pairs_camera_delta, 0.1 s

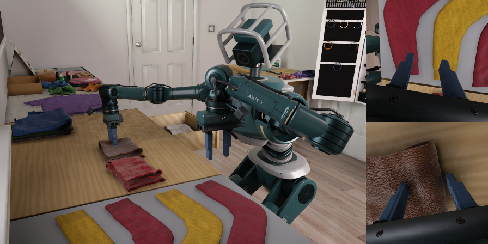R -298 79 1422, 5 98 20, -42 -17 89, 61. L 95 85 916, 1 96 29, -92 12 -37, 41. Base. Camera 1337, 1 -95 -30

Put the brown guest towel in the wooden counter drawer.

R: position x=+0 y=+0 z=+0 rotation rx=+0.0 ry=+0.0 rz=+0.0 | L: position x=+0 y=+0 z=+0 | base forward=+0 left=+0 turn_left=+0.0
